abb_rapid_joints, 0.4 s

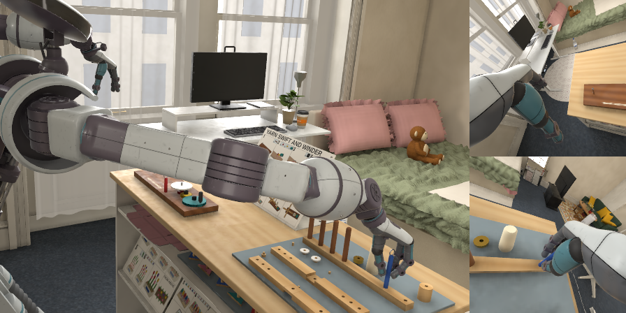R joints 114 65 -111 76 64 -45 55, 824 -626 85, 0 0 -100, 89 -46 0, 8, tips 21 45 154, 34 72 155, 9 73 155. L joints 71 119 -40 130 81 -67 61, 454 576 382, 0 0 -100, -82 -57 0, 119, tips 21 14 152, 30 -130 154, 6 -130 154. Torso joints 484. Base. Camera -233 -1396 755, 54 79 -29, 84 -54 7
T_ROB_R: MoveAbsJ [114.0,64.9,-110.8,76.2,64.0,-45.0,54.8], vmax, fine, tool0;
T_ROB_R: g_MoveTo 7.6;
T_ROB_R: Set_thumb [21.2,44.6,153.7];
T_ROB_R: Set_index [33.9,72.3,154.9];
T_ROB_R: Set_middle [9.0,72.9,154.8];
T_ROB_L: MoveAbsJ [71.0,118.9,-39.6,130.0,80.6,-66.9,61.1], vmax, fine, tool0;
T_ROB_L: g_MoveTo 119.0;
T_ROB_L: Set_thumb [21.5,13.7,151.9];
T_ROB_L: Set_index [29.9,-129.7,153.6];
T_ROB_L: Set_middle [5.8,-130.2,154.5];
Set_torso [484.4];
Set_base [0.0,0.0,0.0];

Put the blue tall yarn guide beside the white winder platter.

T_ROB_R: g_MoveTo 0.2;
T_ROB_R: Set_thumb [21.3,51.1,152.4];
T_ROB_R: Set_index [33.2,67.0,154.2];
T_ROB_R: Set_middle [9.1,68.4,153.5];
Set_base [0.0,-0.1,0.0];
